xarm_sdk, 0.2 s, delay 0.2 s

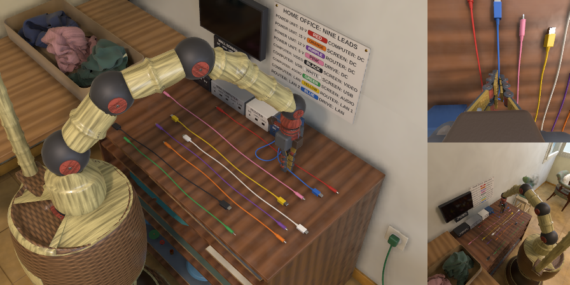R 676 -259 723, -1 0 -100, -100 -2 1, 1. Base. Camera -301 -990 2063, 46 53 -71, 73 -68 -2
arm.set_servo_cartesian([676.3, -259.2, 722.8, 179.5, -0.1, -89.1])
arm.set_gripper_position(9)
base.move(0.0, 0.0, 0.0)

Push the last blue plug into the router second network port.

arm.set_servo_cartesian([675.7, -258.8, 722.9, 179.5, -0.1, -89.1])
arm.set_gripper_position(146)
base.move(0.0, -0.1, 0.0)
